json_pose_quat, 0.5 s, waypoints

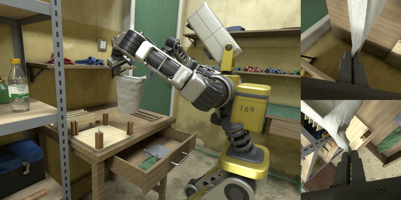R 400 71 1107, 34 44 -83, -56 -62 -56, 4. L 628 83 1107, 49 -44 -75, 18 90 -41, 2. Base. Camera -130 791 1182, 57 -79 -22, -80 -59 6
{"right": {"position": [0.400, 0.071, 1.107], "rotation": [0.278, -0.896, 0.337, -0.085], "gripper": 0.004}, "left": {"position": [0.628, 0.083, 1.107], "rotation": [0.271, 0.031, 0.935, -0.226], "gripper": 0.002}, "base": [0.000, 0.000, 0.000]}

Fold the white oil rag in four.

{"right": {"position": [0.395, 0.070, 1.107], "rotation": [0.277, -0.899, 0.326, -0.088], "gripper": 0.007}, "left": {"position": [0.633, 0.083, 1.107], "rotation": [0.276, 0.029, 0.934, -0.225], "gripper": 0.000}}
